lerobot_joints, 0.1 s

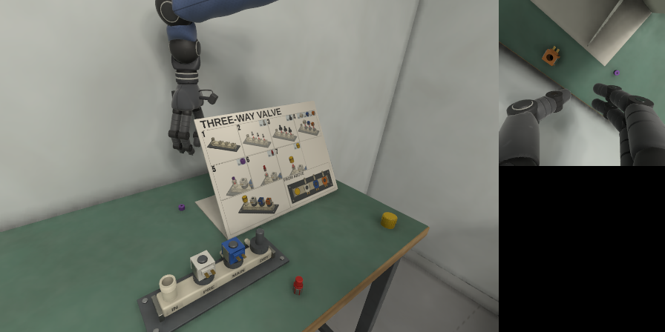R joints 99 19 -119 53 -73 23 11, 1017 -249 153, 0 2 -100, -41 91 2, 38, tips 0 -31 176, 15 29 178, -15 29 178. Torso joints 787. Base. Camera 412 152 439, 60 -66 -45, -73 -68 2
{"j1.pos": 99.4, "j2.pos": 19.3, "j3.pos": -118.8, "j4.pos": 52.9, "j5.pos": -73.5, "j6.pos": 23.1, "j7.pos": 10.8, "grip.pos": 25, "thumb_x.pos": 0.0, "thumb_y.pos": -31.0, "thumb_z.pos": 176.1, "index_x.pos": 15.2, "index_y.pos": 29.1, "index_z.pos": 177.9, "middle_x.pos": -15.2, "middle_y.pos": 29.2, "middle_z.pos": 177.6, "t1.pos": 787.2, "forward.pos": 0.0, "left.pos": 0.0, "turn_left.pos": 0.0}

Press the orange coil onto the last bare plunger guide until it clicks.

{"j1.pos": 97.9, "j2.pos": 23.4, "j3.pos": -116.4, "j4.pos": 53.5, "j5.pos": -74.3, "j6.pos": 20.3, "j7.pos": 21.7, "grip.pos": 25, "thumb_x.pos": 0.0, "thumb_y.pos": -30.5, "thumb_z.pos": 176.1, "index_x.pos": 15.2, "index_y.pos": 28.7, "index_z.pos": 177.8, "middle_x.pos": -15.2, "middle_y.pos": 29.0, "middle_z.pos": 177.5, "t1.pos": 789.0, "forward.pos": 0.0, "left.pos": 0.0, "turn_left.pos": 0.0}
